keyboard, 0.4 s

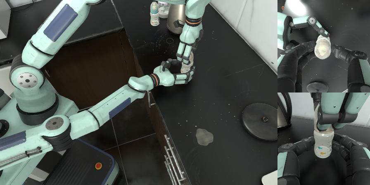R 151 745 653, 83 19 52, 53 0 -85, 43, tips 0 -33 176, 15 31 178, -15 33 178. L 158 679 661, 0 100 -2, 59 2 80, 37, tips 0 30 176, 15 -30 178, -15 -30 178. Camera 794, -9 82 57, 99 10 0

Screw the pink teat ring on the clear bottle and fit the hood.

R> z2 thumb 0 -30 11 index 0 23 7 middle 0 24 7 L> f2 z3 thumb 0 22 7 index 0 -19 5 middle 0 -19 5
